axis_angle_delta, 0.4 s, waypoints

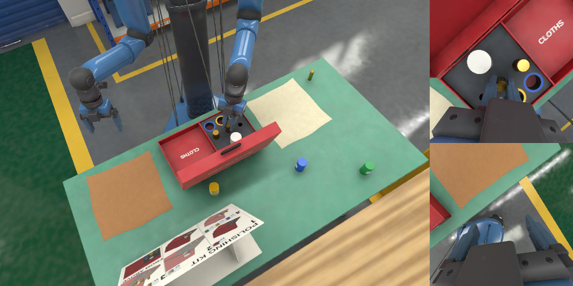R 355 -390 942, 19 -3 -98, -15 -99 0, 94. L 410 63 883, 28 -20 -94, -57 -82 0, 20. Base. Camera 998 -77 1843, -48 7 -88, 20 98 -4

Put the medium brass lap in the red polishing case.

left position: 0.0 0.0 -0.9; gripper: 0.9
